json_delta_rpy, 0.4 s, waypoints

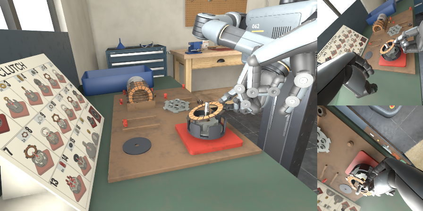R 502 184 115, 96 -20 -18, -18 4 -98, 0, tips 25 41 124, 24 55 124, 6 35 76, -12 33 68. L 571 355 185, 0 1 -100, -53 85 1, 26, tips 16 -26 124, 25 -68 125, 6 -68 125, -13 -40 66. Base. Camera 849 541 310, -35 -86 -38, -92 40 -6

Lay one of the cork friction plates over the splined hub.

{"right": {"position": {"x": -3.6, "y": 1.5, "z": -29.1}, "rotation": {"roll": -6.5, "pitch": -4.9, "yaw": 3.3}, "thumb": {"thumb_x": 1.3, "thumb_y": 16.8, "thumb_z": -6.7}, "index": {"index_x": -1.1, "index_y": -14.7, "index_z": -6.6}, "middle": {"middle_x": 0.0, "middle_y": 0.1, "middle_z": -0.2}, "ring": {"ring_x": -0.3, "ring_y": 0.2, "ring_z": -0.3}}, "left": {"position": {"x": -0.4, "y": 0.0, "z": -0.2}, "thumb": {"thumb_x": 0.1, "thumb_y": 0.1, "thumb_z": 0.0}, "index": {"index_x": -0.4, "index_y": 0.1, "index_z": 0.0}, "middle": {"middle_x": 0.0, "middle_y": 0.4, "middle_z": 0.0}, "ring": {"ring_x": -0.2, "ring_y": -0.1, "ring_z": -0.5}}}
